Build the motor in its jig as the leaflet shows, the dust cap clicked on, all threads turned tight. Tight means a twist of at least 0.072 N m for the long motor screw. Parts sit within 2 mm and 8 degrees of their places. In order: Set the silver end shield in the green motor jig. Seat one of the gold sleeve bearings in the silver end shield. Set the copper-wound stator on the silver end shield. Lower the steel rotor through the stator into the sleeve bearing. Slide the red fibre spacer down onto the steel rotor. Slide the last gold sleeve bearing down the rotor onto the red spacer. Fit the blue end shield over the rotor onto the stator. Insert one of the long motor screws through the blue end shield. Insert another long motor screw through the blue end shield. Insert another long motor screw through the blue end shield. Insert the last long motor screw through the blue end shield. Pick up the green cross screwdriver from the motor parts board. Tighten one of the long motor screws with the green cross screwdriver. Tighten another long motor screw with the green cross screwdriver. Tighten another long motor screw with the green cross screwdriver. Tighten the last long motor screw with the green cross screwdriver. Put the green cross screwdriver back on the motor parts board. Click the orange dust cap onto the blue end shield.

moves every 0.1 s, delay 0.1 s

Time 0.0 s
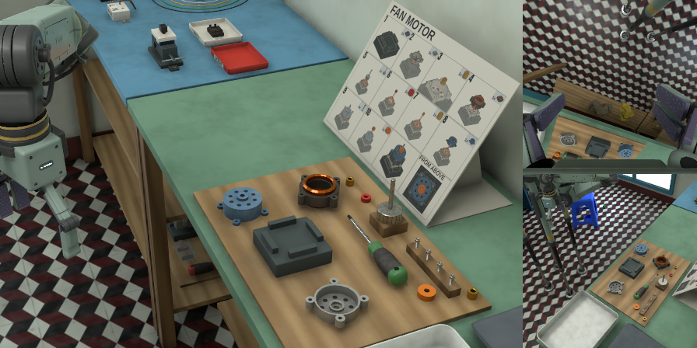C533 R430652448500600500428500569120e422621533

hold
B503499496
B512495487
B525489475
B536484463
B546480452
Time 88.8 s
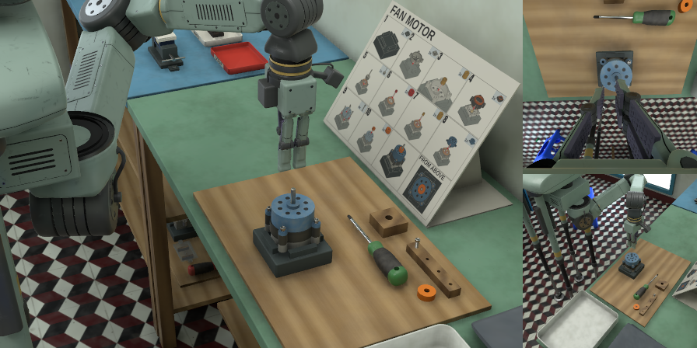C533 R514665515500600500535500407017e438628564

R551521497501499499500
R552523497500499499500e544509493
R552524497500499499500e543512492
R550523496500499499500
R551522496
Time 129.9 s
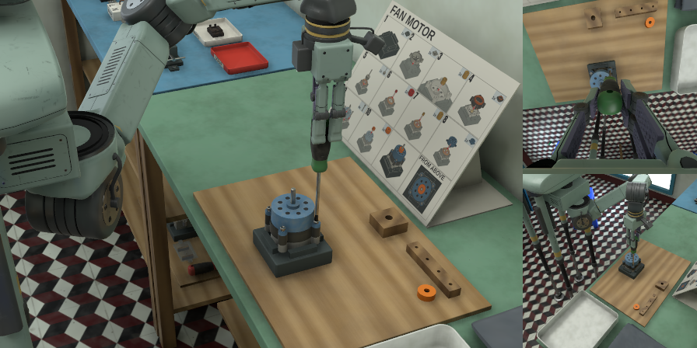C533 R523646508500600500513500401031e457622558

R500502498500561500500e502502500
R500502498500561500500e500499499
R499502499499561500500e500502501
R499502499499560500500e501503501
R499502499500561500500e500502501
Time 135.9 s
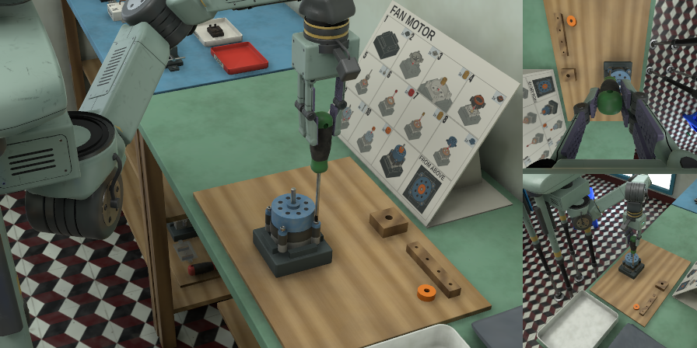C533 R523647507501600500405500468031e458623558

hold
hold
R500501500500497501500
R500501500500492501500
hold
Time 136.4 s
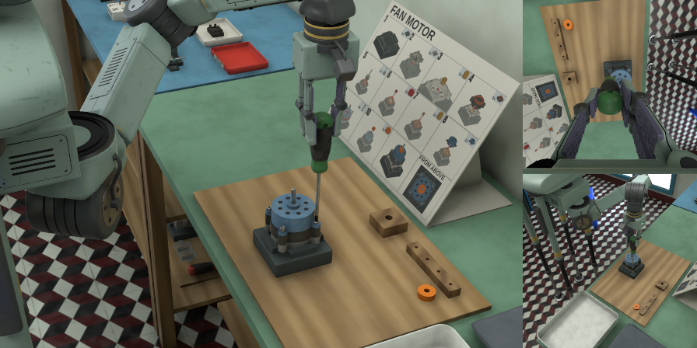C533 R523647507500600500405500468031e458623558

R500500500500498500500
R500490500
R500477500500499501500
R499463500500495500500
R498457500500487500500
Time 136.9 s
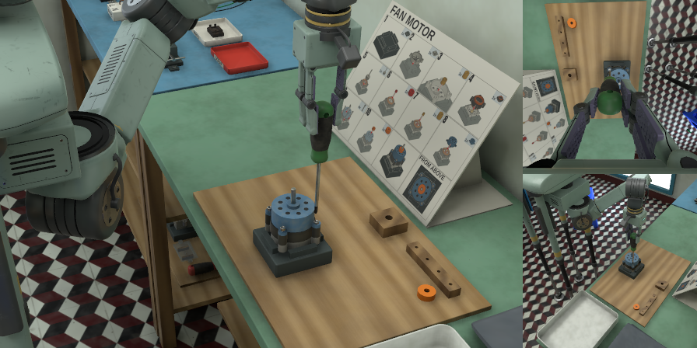C533 R523640507500600500407499464031e458620556

R496466501500471500500e485468484
R493481501500456500500e477471487
R491494501500448500500e480484494
R491501501500446500500e486495500
R492504502500447500500e489499502
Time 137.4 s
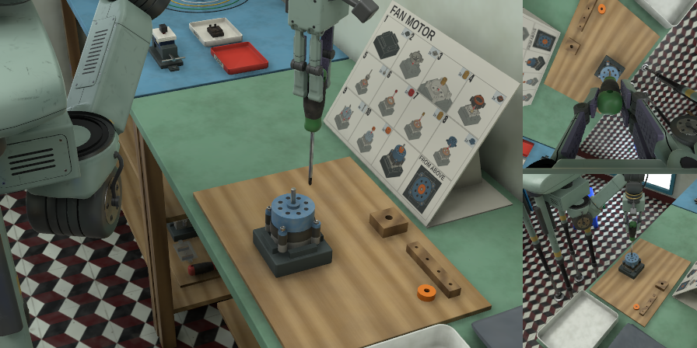C533 R520628508500600500453500412031e451607550

R492504502500448501500e490500502
R491503502500447501500e490500502
R490503501500447501500e489500502
R490503501500447500500e489500502
R490503501500447500500e489500501
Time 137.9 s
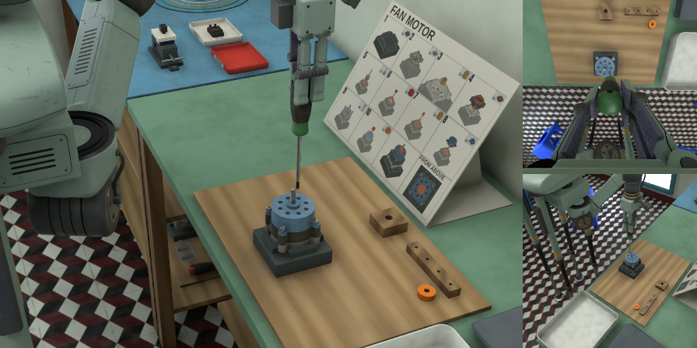C533 R515630508500600499548500412031e445606551

R490503501500447501500e492503503
R490503501500447501500e497508507
R490506501500448501500e495508507
R491509501500453501500e494508506
R494515500500467500500e498512508
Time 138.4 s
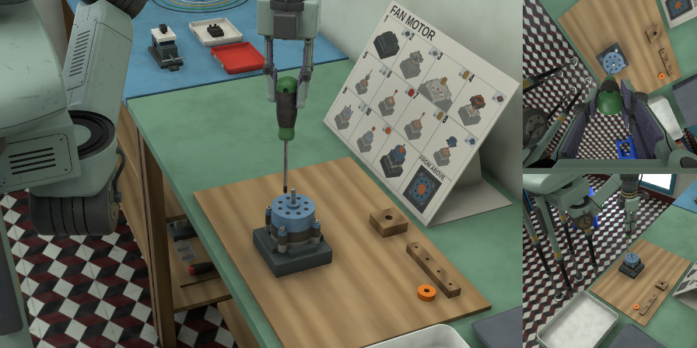C533 R509633509500600499600500491031e440609553

R497518500500482500500e498511507
R499512500
R499504500500498500500
hold
hold
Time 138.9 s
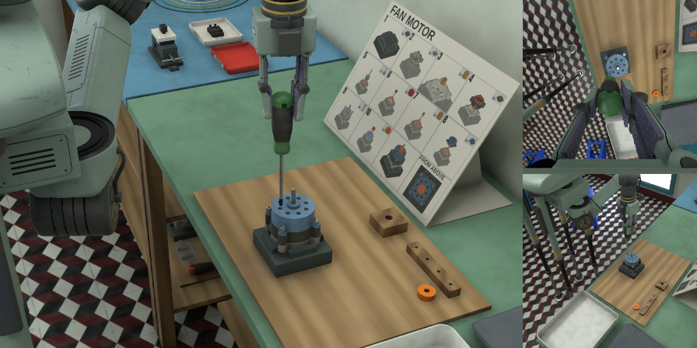C533 R508639509500600500599500516031e439613556

R501501494500487500500e498492495
R501502488500474500500e502492495
R501504486501470500500e505495496
R501507488500473500500e502496497
R501511493499484500500
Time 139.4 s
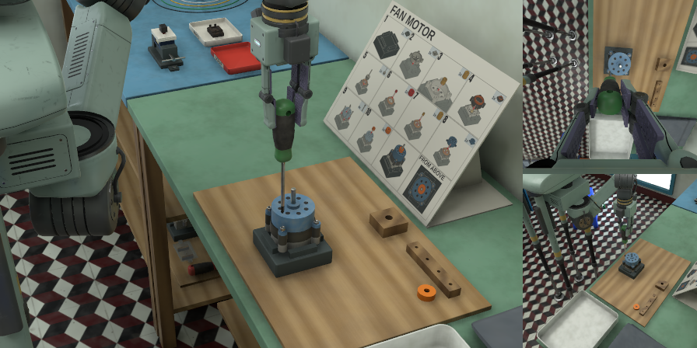C533 R508640504500600500587500549031e439610554

R500513498
R500512500
R500510500500504500500
R500505500500524500500
R501502501500546500500e526529514
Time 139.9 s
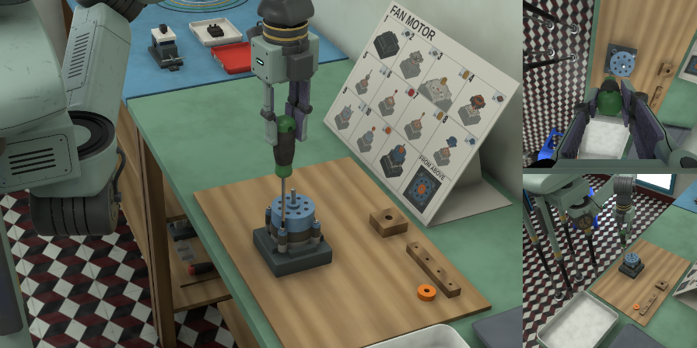C533 R509646503500600500586500551031e439611555

R502502501500557500500
R502502501500559500500e521523508
R501502500500559500500e508508502
R501502500500559500500e500500500
R501502500500559500500e500499500
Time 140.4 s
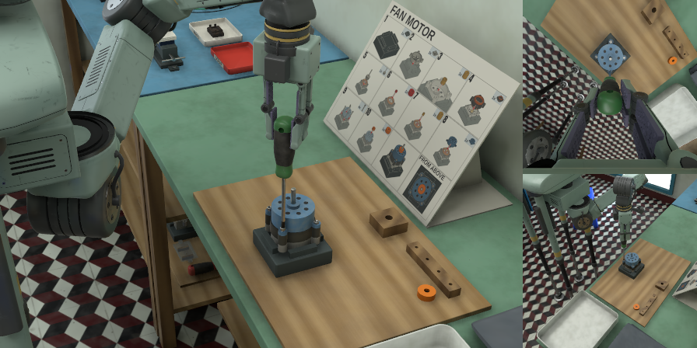C533 R509646503500600500587500452031e449622560

R501502500500560500500e502502500
R501502499500559500500e505503500
R501501499500560500500e502500499
R500502499500558500500e500499499
R500502499500558500500e501501500
